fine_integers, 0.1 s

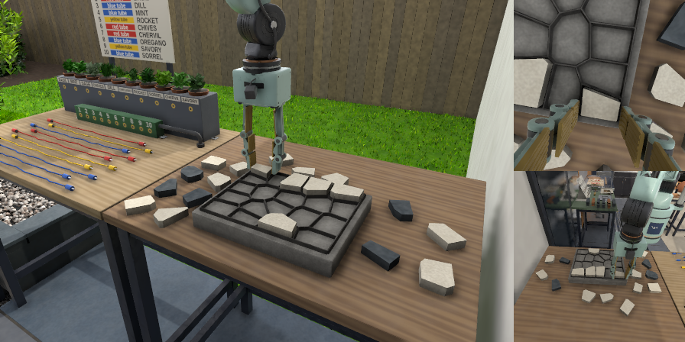R 719 -385 76, 0 -1 -100, -4 100 -1, 60. Camera -16 -826 472, 76 48 -44, 53 -85 -2
71865,-38480,7624,654,-31406,180,6009

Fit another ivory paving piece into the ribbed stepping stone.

71863,-38478,8323,656,-31406,181,6008
